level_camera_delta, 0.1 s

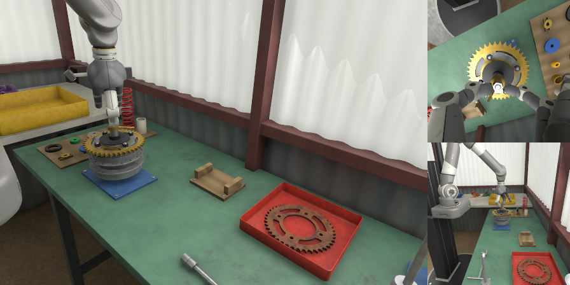R -279 311 757, 0 100 0, -39 0 92, 21, tips 0 -23 158, 30 125 157, 0 21 161, -30 124 157. Base. Camera 1243, 2 44 90, 100 -5 0

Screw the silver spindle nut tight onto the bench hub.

R499500500500451500501t500500500i500500500m500500500r500500500 B500500500
